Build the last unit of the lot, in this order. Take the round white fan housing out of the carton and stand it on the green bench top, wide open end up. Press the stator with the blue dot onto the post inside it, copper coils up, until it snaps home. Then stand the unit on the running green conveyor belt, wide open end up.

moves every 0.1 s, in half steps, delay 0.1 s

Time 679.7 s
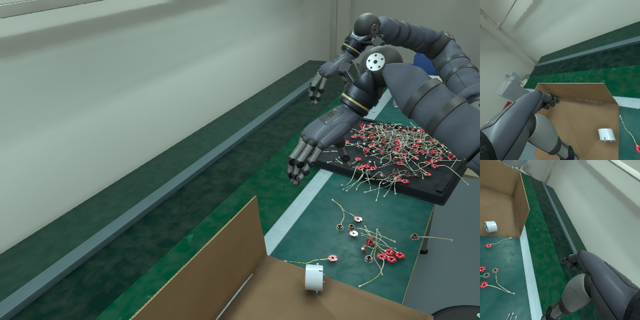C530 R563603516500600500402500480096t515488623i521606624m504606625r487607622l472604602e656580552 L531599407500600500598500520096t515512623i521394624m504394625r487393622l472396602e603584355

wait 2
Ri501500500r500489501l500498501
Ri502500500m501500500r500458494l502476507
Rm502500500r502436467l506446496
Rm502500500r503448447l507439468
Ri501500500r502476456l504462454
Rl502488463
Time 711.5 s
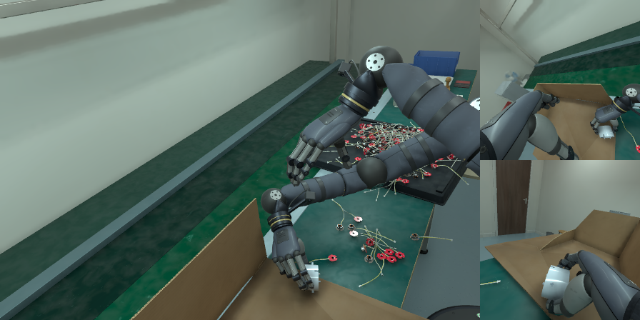C530 R526683415538583459478466409057t515510625i524582625m506582625r490540564l479539558e584651481 L531599407500600500598500520096t515512623i521394624m504394625r487393622l472396602e602584355

Rt501512499i499494500m500493499r500500497l501500497
hold
Rr500500497l500500498
R501496502t500512499r500500497l500500498
R509478505
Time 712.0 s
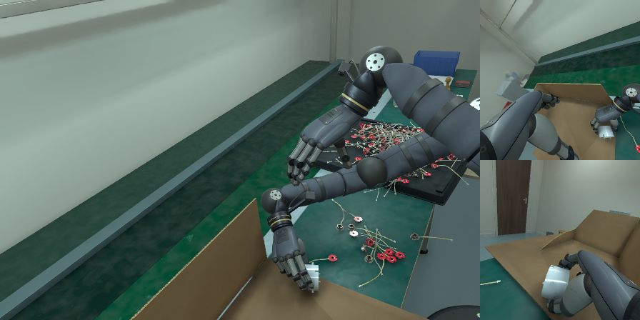C530 R526683415539583459478466409056t516510624i523582626m506581625r490540560l479539554e584651481 L531599407500600500598500520096t515512623i521394624m504394625r487393622l472396602e602584355

R518458512501498502500r500501498l500501498
R525452526499496513500
R525456537498494525500e520514565
R523472542498492531500r499501499l500501499
R518488540499490533500
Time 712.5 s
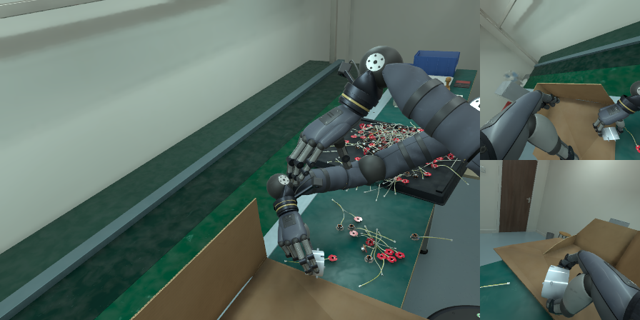C530 R531673422529587460486463408056t515510624i523582626m506581625r490541557l479540552e589655495 L531599407500600500598500520096t515512623i521394624m504394625r487393622l472396602e602584355

R513496540497488534500
R511500539498488536500r500501499l500501499
R511500539498490536500
R511500541498490536500
R511500541498490536500
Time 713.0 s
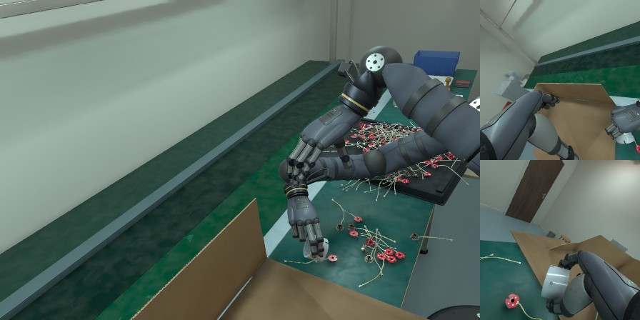C530 R533673433502592461508461408056t515510624i523582626m506581625r490542556l478542551e596659507 L531599407500600500598500520096t515512623i521394624m504394625r487393622l472396602e602584355

R511502539498490536500
R511502539497490534500
R511502539497490534500
R511502539498490536500
R510502542498490536500
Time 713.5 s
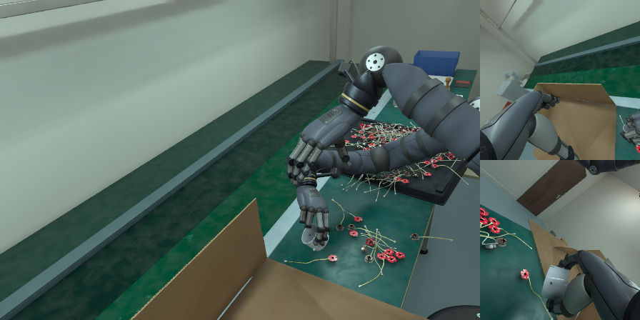C530 R535673444475587458529465411056t515510624i523582626m506581625r490542556l478542551e605662517 L531599407500600500598500520096t515512623i521394624m504394625r487393622l472396602e602584355

R510502542498490536500
R511504539498490536500
R511504539498490536500
R509504540500490535500
R509504540500490535500
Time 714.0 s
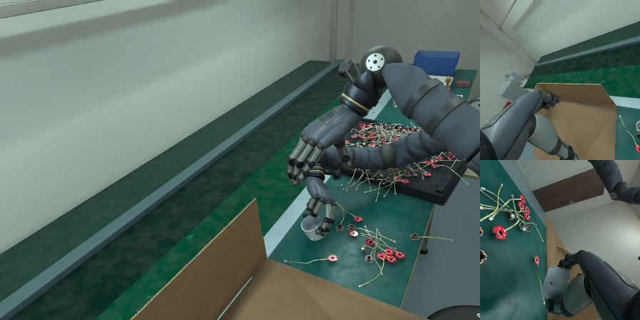C530 R537673454451574453547477415056t515510624i523582626m506581625r490542556l478542551e616664525 L531599407500600500598500520096t515512623i521394624m504394625r487393622l472396602e602584355

R509504540498490536500
R509506540498488536500
R509512540498490536500
R507526536499492533500
R507540530499492527500
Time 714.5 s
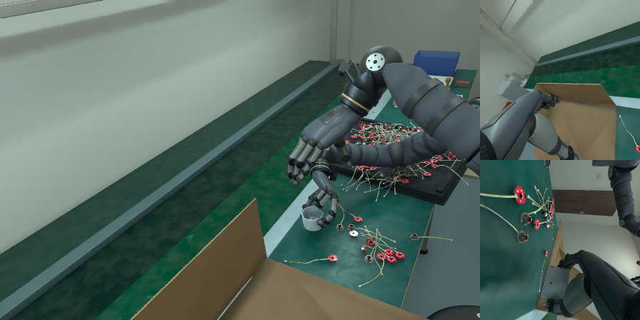C530 R538675465434554447560494420056t515510624i523582626m506581625r490542556l478542551e627668530 L531599407500600500598500520096t515512623i521394624m504394625r487393622l472396602e602584355

R504548518500494515500
R502548505
R499536498
R504530494
R501498502500500500500
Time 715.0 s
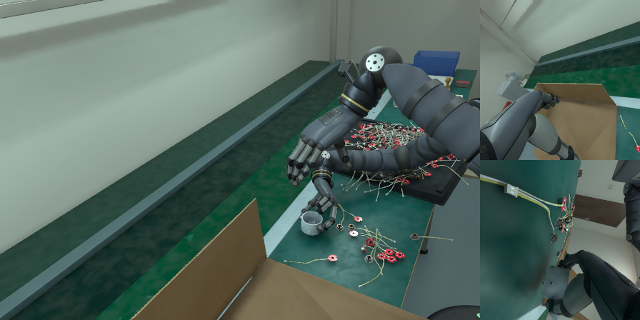C530 R538683469431547445563501422056t515510624i523582626m506581625r490542556l478542551e630670529 L531599406500600500598500520096t515512623i521394624m504394625r487393622l472396602e602584355

hold
hold
R501500502
hold
R499502503
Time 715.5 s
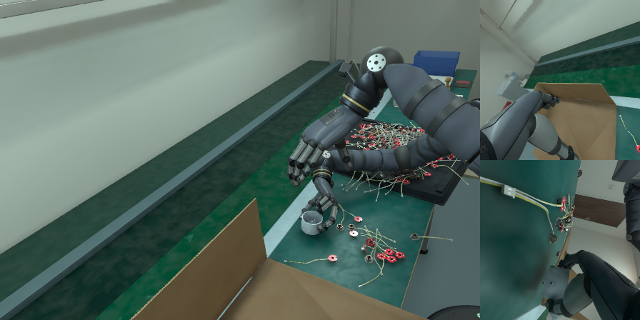C530 R538682469431547445562502422056t515510624i523582626m506581625r490542556l478542551e630670529 L531599406500600500598500520096t515512623i521394624m504394625r487393622l472396602e602584355

Re500490511
Re501484517
hold
R502498499 L502498499
hold
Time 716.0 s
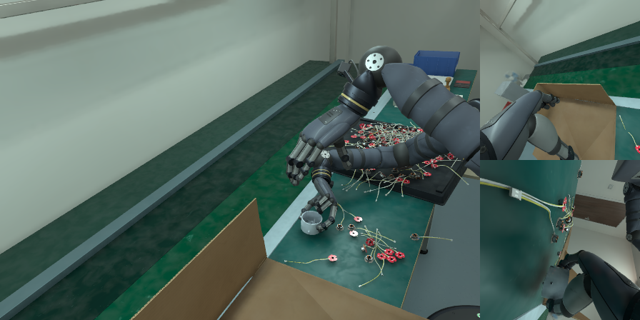C530 R538683470431547445562501422056t515510624i523582626m506581625r490542556l478542551e629668531 L531599407500600500598500520096t515512623i521394624m504394625r487393622l472396602e602584355

hold
hold
R500500500e499492507
Re498472525
Re495454537
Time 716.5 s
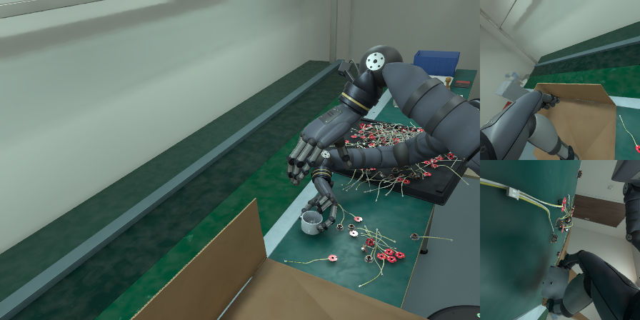C530 R538683469431547445563501422056t515510624i523582626m506581625r490542556l478542551e629667532 L531599407500600500598500520096t515512623i521394624m504394625r487393622l472396602e602584355

Re494448540 L500500500
Re492448536
Re490448531
Rt499512499i500494499r500501500e490450526
Re490462517
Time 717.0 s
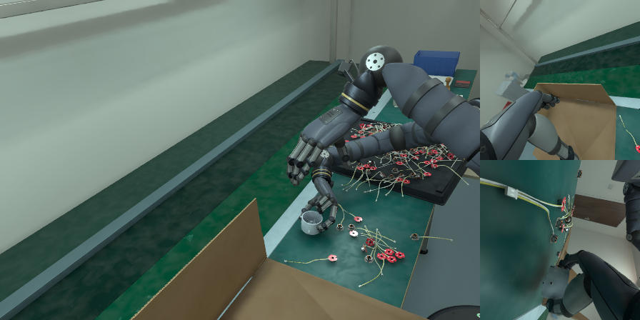C530 R538683469431547445562501422056t515510624i523582626m506581625r490542556l478542551e627654541 L531599407500600500598500520096t515512623i521394624m504394625r487393622l472396602e603584355

hold
hold
hold
hold
R502508495
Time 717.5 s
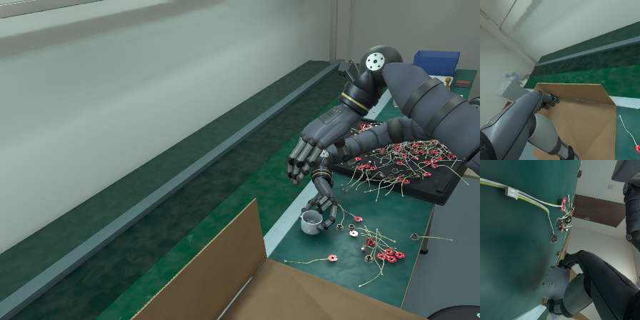C530 R538683469431547445562501422056t514510624i524581625m506581625r490543556l478542551e626649544 L531599407500600500598500520096t515512623i521394624m504394625r487393622l472396602e602584355

R505516491
R504518494
R502512499
R500508500t502512499
R500506500499500498500
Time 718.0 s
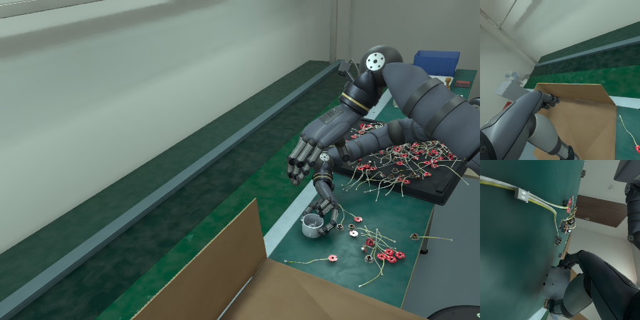C530 R539685468431547445562501422056t513510624i524581625m506581625r490543556l478542551e627651543 L531599407500600500598500520096t515512623i521394624m504394625r487393622l472396602e602584355

hold
hold
R500500500500500500500
hold
hold
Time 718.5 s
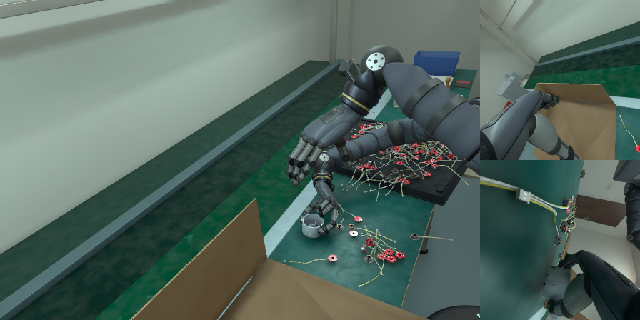C530 R539685468431547445562500422056t514510624i524581625m506581625r490543556l478542551e627651543 L531599407500600500598500520096t515512623i521394624m504394625r487393622l472396602e602584355

hold
R500500500
Rt503513499m500494499
hold
hold
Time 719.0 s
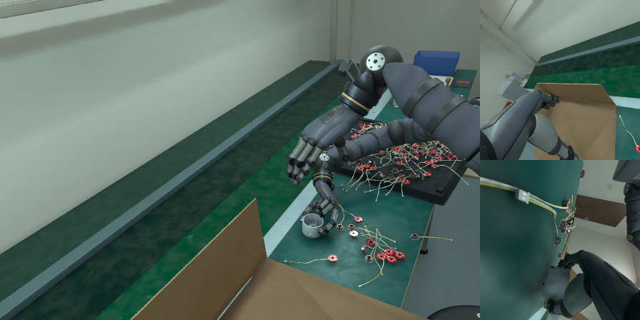C530 R539685468431547445562500422056t515510624i524581625m506581625r490543556l478542551e627651543 L531599407500600500598500520096t515512623i521394624m504394625r487393622l472396602e602584355

Rt501508500i500496500m500496500
Rt500502500i500499500m500499500
Rt500499500i500501500m500501500
Rt500498500i500502500m500502500
Rt500497500i500504500m500504500
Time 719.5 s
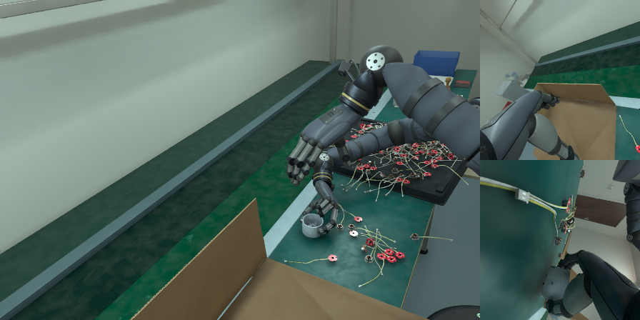C530 R539685468431547445562500422059t515508624i524582625m506582626r490543556l478542551e627651543 L531599407500600500598500520096t515512623i521394624m504394625r487393622l472396602e602584355

Rt500496500i500505500m500506500
Rt500489500i500512500m500513500r500500503l500499501
Rt500489500i500513500m500513500r500499504l501498505
Rr500496505l501497505
Rr500498506l501499506
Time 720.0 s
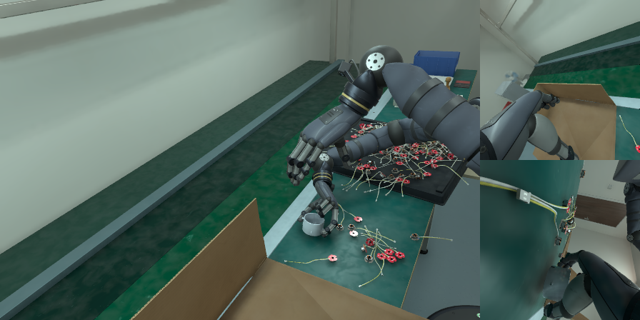C530 R539685468431547445562500422085t515497624i524596625m506596626r490542559l478540553e627651543 L531599407500600500598500520096t515512623i521394624m504394625r487393622l472396602e602584355

R502494499501500497500r500500504
R506480504510500489500r500501503l500500503
R510464507517500479500r500500502
R511450510522500475500l500500501
R513444510521500473500l500500501
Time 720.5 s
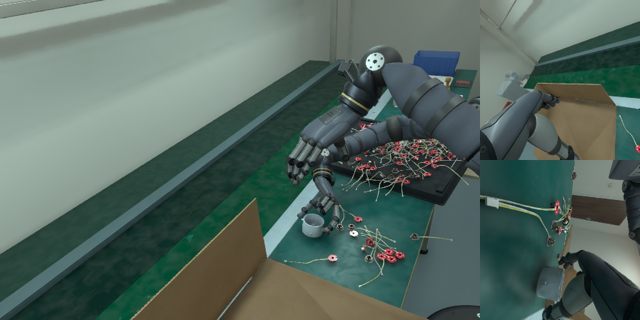C530 R540680469436558449563500422088t515495624i524598625m506598626r490541565l478539559e624643545 L531599407500600500598500520096t515512623i521394624m504394625r487393622l472396602e602584355

R511448510520500476500
R508460508515500480500r500500501
R504478505508500488500
hold
hold
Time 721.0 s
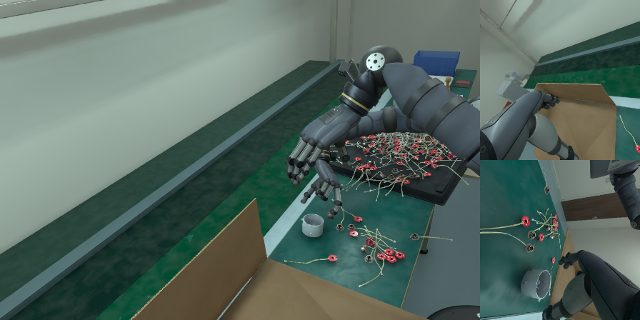C530 R543671472448574458563500422088t515495624i524598625m506598626r490541566l478539560e619638545 L531599407500600500598500520096t515512623i521394624m504394625r487393622l472396602e602584355

hold
Rm500499500
Rt499498500i497503500m499483497
Rt500496499i494505499m499457480
Rt500494499i493506499m500452461
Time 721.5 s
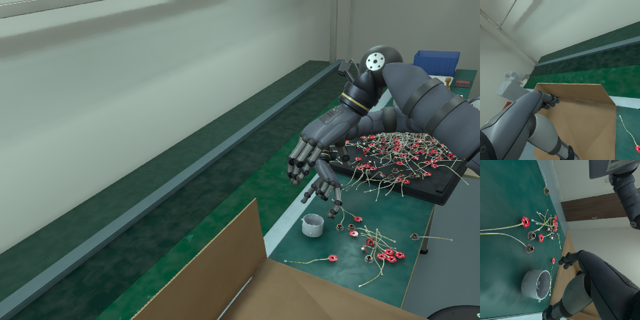C530 R543671472448574458563500422086t515494624i522600625m505587624r490541566l478539560e619638545 L531599407500600500598500520096t515512623i521394624m504394625r487393622l472396602e602584355

Rt500495499i494504499m501466457
hold
hold
Rm500499494
hold
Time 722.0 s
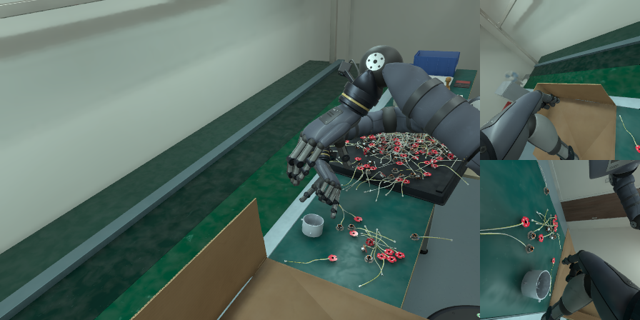C530 R543671472448574458563500422072t515488623i515605624m506544578r490541566l478539560e619638545 L531599407500600500598500520096t515512623i521394624m504394625r487393622l472396602e602584355

Ri500499500
R515500495503502497500t500509501i500491501
R536498488507502490500t500511501i500489501
R564498481512504484500t500513501i500485501
R585498476516506478500t500512500i500486500
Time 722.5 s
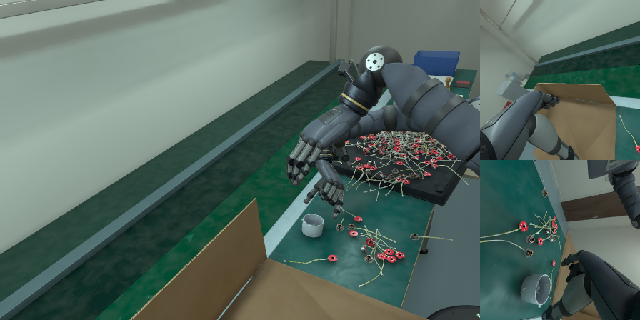C530 R548671470451578461562500421057t515497624i515595625m506544575r490541566l478539560e622636547 L531599407500600500598500520096t515512623i521394624m504394625r487393622l472396602e602584355

R597498473517506473500t500512500i500487500
R601498471518506472500t500513500i500487500
R603498470518508472500t500512500i500493500
R603500470518508472500t500510500i500495500e505480507
R601500471518506472500t500498500i500499500e496488500
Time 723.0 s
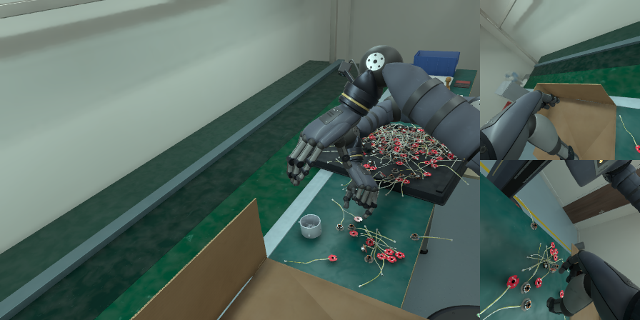C530 R573671464467592477557499418032t515514624i515577625m506543575r490541566l478539560e625630550 L531599407500600500598500520096t515512623i521394624m504394625r487393622l472396602e602584355

R601500471518506470500t500501500i500494500m500500498r500500499l501500499
R600500469518508470500t500502500i500497500m500500499r500499500l501500500
R598502470518508472500
R583516474514506476500t500502500i500498500m500500501
R560536482510504483500t500506499i500493499m500500499r500500499l500500499
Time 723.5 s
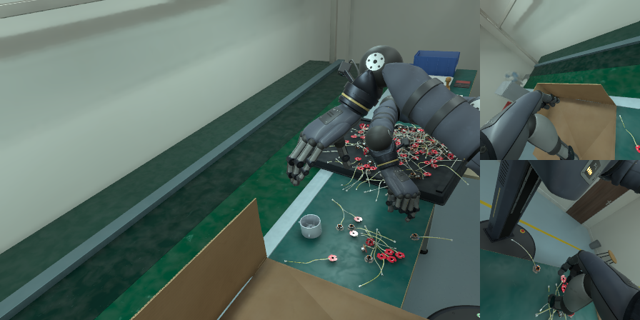C530 R603672456493600497551501414025t515519625i515573625m506543573r490540566l479539559e622632548 L531599407500600500598500520096t515512623i521394624m504394625r487393622l472396602e602584355

R534546492506502489500t500503500i500498500m500500501r500501500l499500500
R514546496t500501500i500502500l500500501
R502534499l500500501
hold
R500502500t500499500
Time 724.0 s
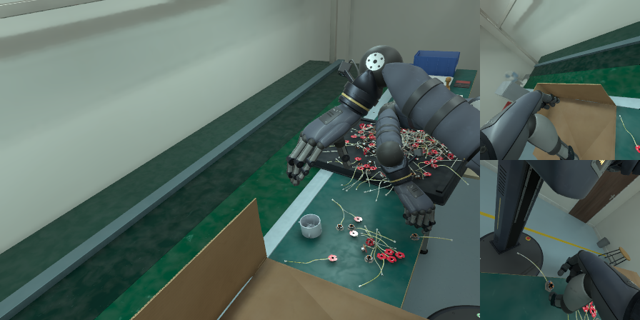C530 R610682455500600500549500413022t515521624i516573625m506543574r490541566l479539560e622636547 L531599407500600500598500520096t515512623i521394624m504394625r487393622l472396602e602584355

hold
hold
hold
hold
R499512498
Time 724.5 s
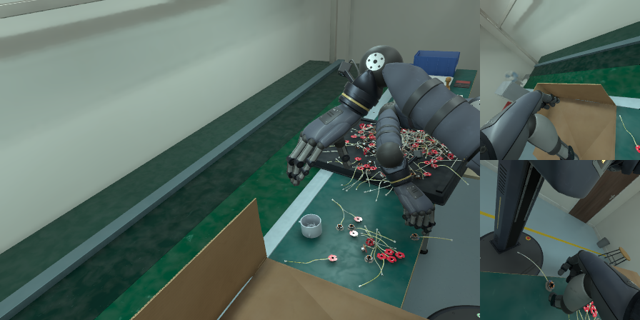C530 R610682455500600500549500413023t515520624i515573625m506543574r490541566l479539560e622636547 L531599407500600500598500520096t515512623i521394624m504394625r487393622l472396602e602584355

R501524497
R500526496
R498520496
R501512497
hold
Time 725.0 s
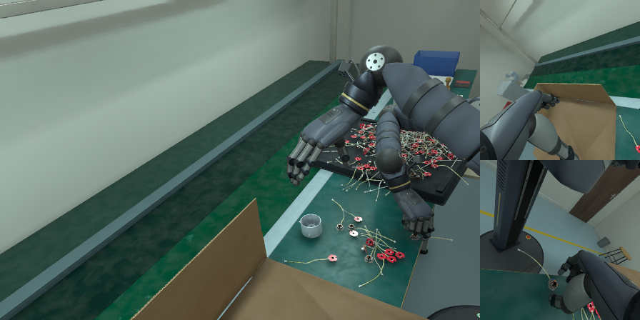C530 R610688454500600500549500413023t515520624i515573625m506543574r490541566l479539560e623639547 L531599407500600500598500520096t515512623i521394624m504394625r487393622l472396602e602584355

hold
hold
hold
hold
hold
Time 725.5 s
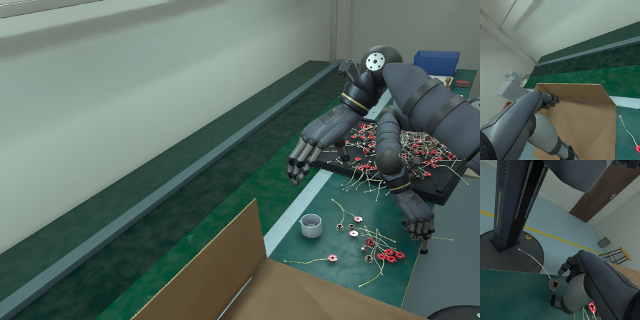C530 R610688454500600500549500413023t515520624i515573625m506543574r490541566l479539560e623639547 L531599407500600500598500520096t515512623i521394624m504394625r487393622l472396602e602584355

hold
R500502500
R500506500
R500508500
R500508500500502500500
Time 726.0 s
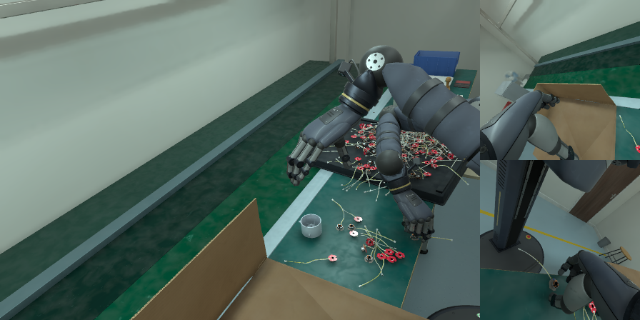C530 R610689454500600500549500413023t515520624i515573625m506543574r490541566l479539560e623639547 L531599407500600500598500520096t515512623i521394624m504394625r487393622l472396602e602584355

R500508500
R500508500
R500500500
hold
hold
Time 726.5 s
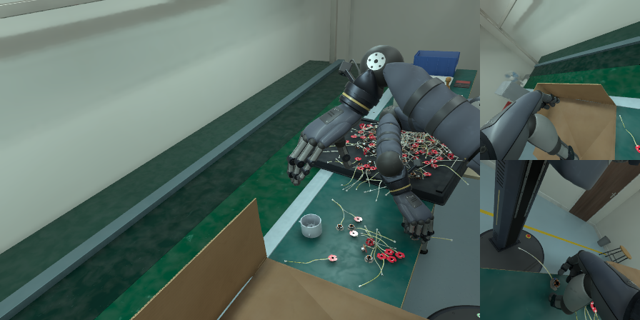C530 R610689454500600501549501413023t515520624i515573625m506543574r490541566l479539560e623639547 L531599407500600500598500520096t515512623i521394624m504394625r487393622l472396602e602584355

hold
hold
hold
hold
hold
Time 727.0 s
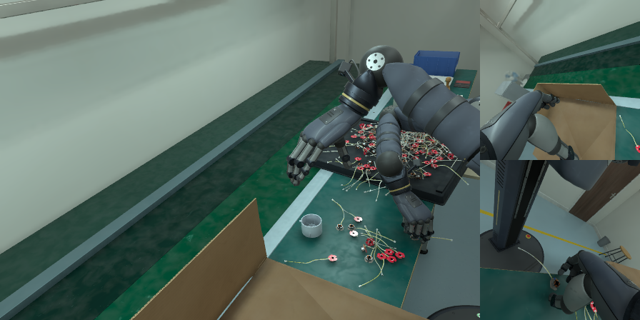C530 R610689454500600500549500413023t515520624i515573625m506543574r490541566l479539560e623639547 L531599407500600500598500520096t515512623i521394624m504394625r487393622l472396602e602584355

hold
hold
hold
hold
hold
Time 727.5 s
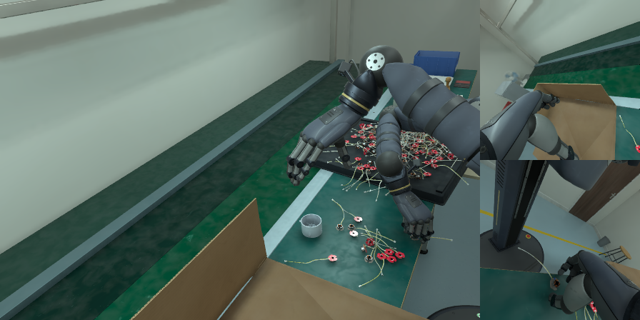C530 R610689454500600500549500413023t515520624i515573625m506543574r490541566l479539560e623639547 L531599407500600500598500520096t515512623i521394624m504394625r487393622l472396602e602584355

hold
Rt500503500i499498500
Rt500511500i500490500
Ri500489500
Rt500503500i500498500
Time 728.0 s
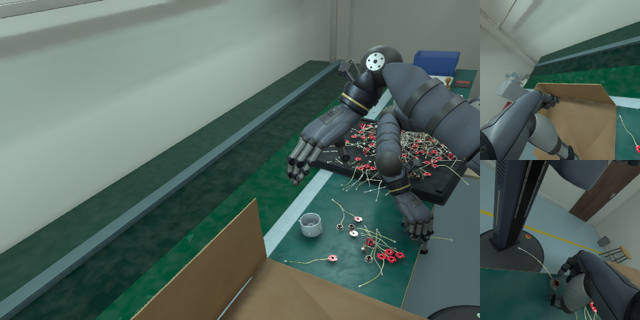C530 R610689454500600500549500413016t515525625i515569625m506543574r490541566l479539560e623639547 L531599407500600500598500520096t515512623i521394624m504394625r487393622l472396602e602584355

Rt501507498i501492498m500500498r500500498l500500498
Rt501511497i502487497m500500497r500500497l501500497
Rt501513497i501486497m500500497
Rt501508498i501492498m500500497r500500497l501501497
Rt501506498i501494498m500500497r500500497
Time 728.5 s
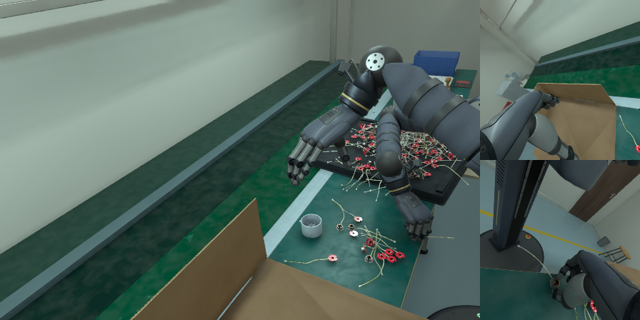C530 R610689454500600500549500413005t515533623i516561625m506543571r490540564l479539557e623639547 L531599407500600500598500520096t515512623i521394624m504394625r487393622l472396602e602584355

R500500500t500502499i500498499m500500497l500500498
Rm500500497r500500497l500500498
Rt500502500i500498500m500500497
Rt500503500m500501498r499501498
Rl500501499
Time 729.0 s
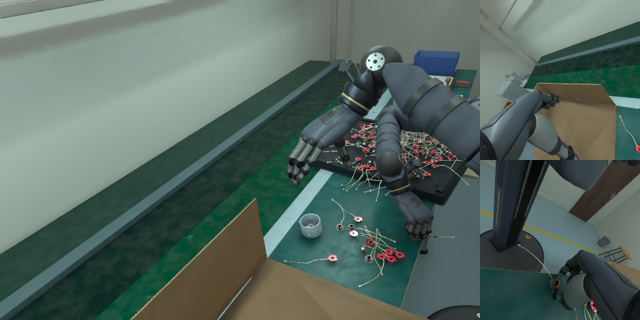C530 R610689454500600500549500413006t515532623i516562625m506543567r490540559l479540554e623639547 L531599407500600500598500520096t515512623i521394624m504394625r487393622l472396602e602584355

Rt500504499i500496499
hold
R500500500r500501500
R500490500
R500474500
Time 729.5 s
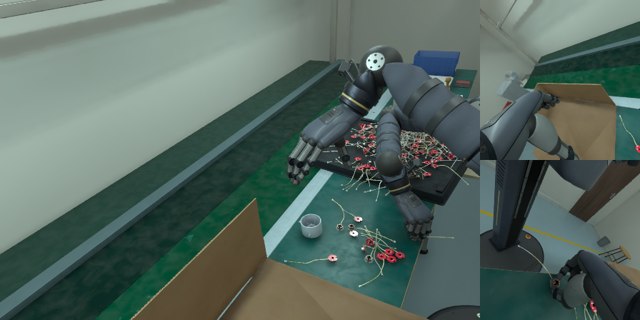C530 R610689454500600500549500413006t515533624i515562625m506544566r490542559l478541553e623639547 L531599407500600500598500520096t515512623i521394624m504394625r487393622l472396602e602584355

R500450500i501495499
R500430500
R481422502500510500500t501505499
R459426507502522499500t501506499i501494498r500500499
R439448511504530498500t501507499i501493498m500500499l500500499
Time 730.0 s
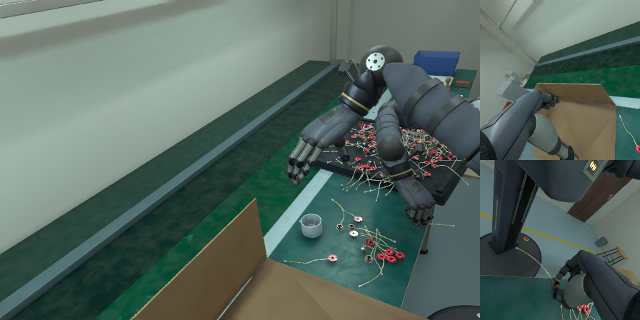C530 R607673454500600500544500410006t515533624i516562625m506544566r490542559l478541553e621633548 L531599407500600500598500520096t515512623i521394624m504394625r487393622l472396602e602584355

R429472514501534497500t501506499i501494498m500501498r500501498
R425488513501536497500t500505499i500496499l500501499
R426494515502538499500t501503499i500497499l501500500
R428494514504538498500m500499501r500499501l501500501
R427492513504538498500t500502499i500498499m500499503r500499502l501499502
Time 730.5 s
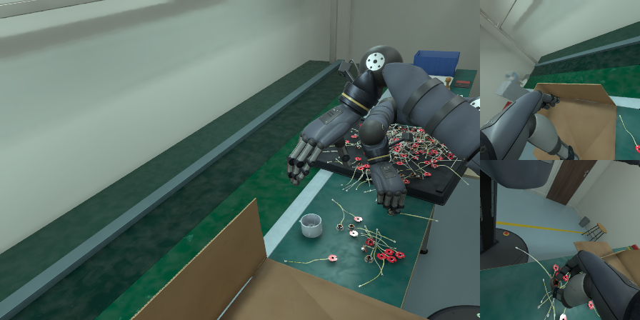C530 R588667458502600502512502401006t515533624i516562625m506545564r490543557l478541552e620631548 L531599407500600500598500520096t515512623i521394624m504394625r487393622l472396602e602584355

R425494513502538499500r500499502
R426494515502538499500t500504499i500497499
R428492514503538501500i501496499
R427492513503536501500t501505499i501494499
R427492513502536499500t501506498i501493498m500500499r500501499l500501499
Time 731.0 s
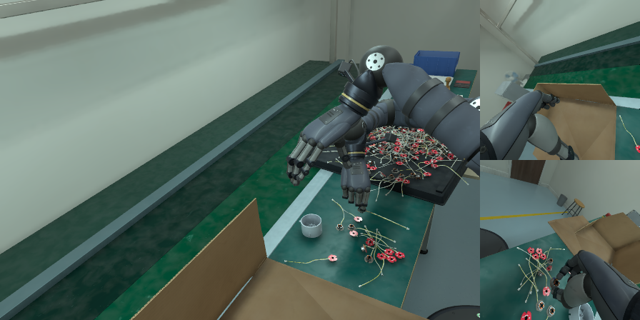C530 R568665462505600503477504403005t515533624i516562625m506544567r490541559l479540554e616633545 L531599407500600500598500520096t515512623i521394624m504394625r487393622l472396602e602584355

R428494514504538498500t501505499i501494499m500500498r500501498
R426494515504538498500t500504499i500496499
R428494514502538499500t500505499i500495499
R428494514503538501500t501506498l500500499e474498481
R428496514503536501500t501507498i501493498m500501499
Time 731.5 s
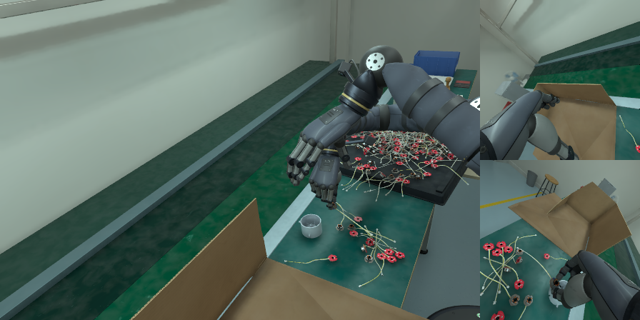C530 R548663466508600503445507417005t515533624i515561625m506544565r490542558l478541553e609634540 L531599407500600500598500520096t515512623i521394624m504394625r487393622l472396602e602584355

R439514511502530499500r500500499
R458538510502524499500i501492498m500501499l500500499
R478548505503514501500m500500499r500501499
R497546503t501504499i501496499
R504530500t500503500i500497499m500499501r500500501l501500501
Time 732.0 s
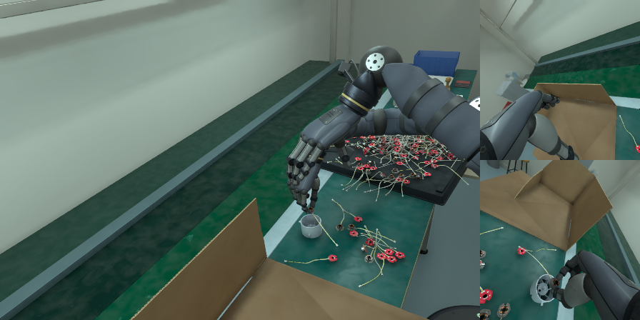C530 R536671468509600503428509431005t515533624i515561625m506545564r490543557l478541551e606637537 L531599407500600500598500520096t515512623i521394624m504394625r487393622l472396602e602584355

R503512501m500499503r500499502l501499502
Rr500499503l501499503
Rm500500503
Rt500503499r500499502
Rt500502499i500497499m500500502l500500501
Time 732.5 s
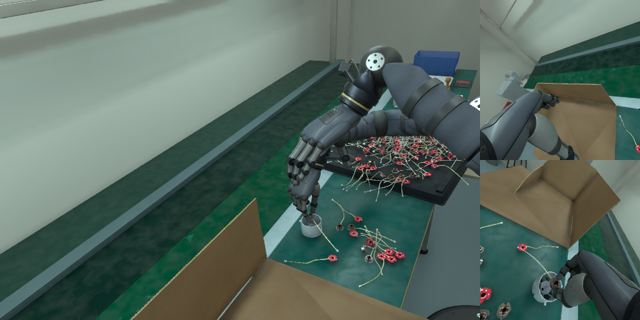C530 R536673469509600503428508431005t515533624i515561625m507544567r490542560l479540554e607638537 L531599407500600500598500520096t515512623i521394624m504394625r487393622l472396602e602584355

Ri500498500m500500502r500499502l500500502
Rt500502500m500500503
Rt500503499i500497499r500500502
hold
Rt500503499
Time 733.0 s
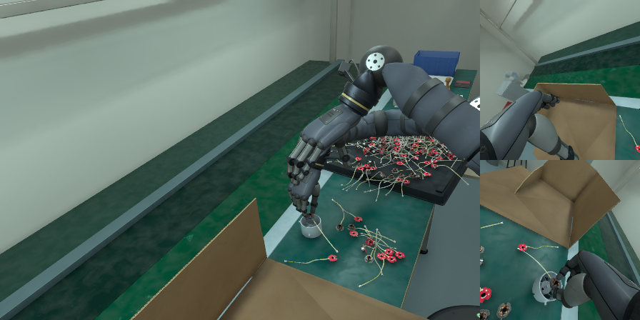C530 R536673469509600503428508431005t515533624i515561625m507544570r490541562l479540556e607638537 L531599407500600500598500520096t515512623i521394624m504394625r487393622l472396602e602584355

Rt500502500i500498500l500499501
Rt501505499i501495499l500499500
Rm500500499r500500499
R499504498499500498500l501500499
R497514499501500493500t500503499i500497499
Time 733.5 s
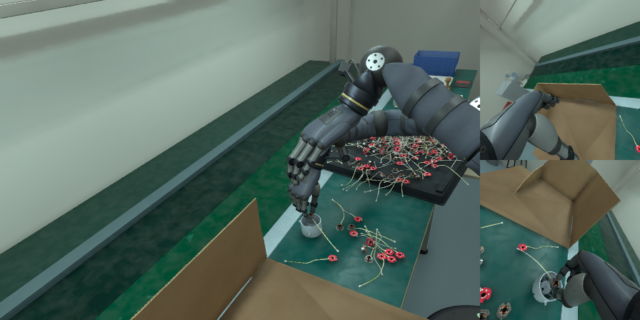C530 R536673469509600503428508431005t515533624i516561625m507544570r490541562l478539556e607638537 L531599407500600500598500520096t515512623i521394624m504394625r487393622l472396602e602584355

R496522502503500492500
R498522501502500495500t500502500i500498500
R501522502m500500501r499500501l500500501
R503520501t500502500m500500502
R503516501i500498499r500500502
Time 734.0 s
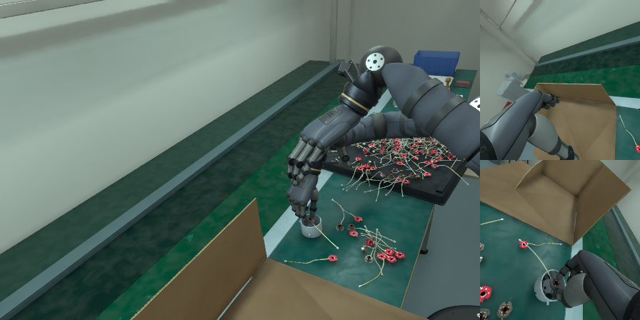C530 R536679469514599504429513431005t515533625i515562626m507544570r490541562l479539556e606640535 L531599407500600500598500520096t515512623i521394624m504394625r487393622l472396602e602584355

Rl500500501
Rt500501499m500500501
Ri500499500l500500501
hold
Rt500502500r500499501
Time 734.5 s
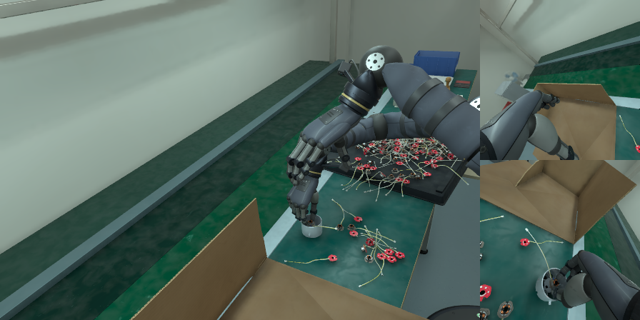C530 R536680469514599504429513431006t515532624i515561625m507544572r490541564l479539558e606640535 L531599407500600500598500520096t515512623i521394624m504394625r487393622l472396602e602584355

hold
R502500499499500503500m499500501
R506500499498500510500
R508500499497500512500
R504500500497500508500
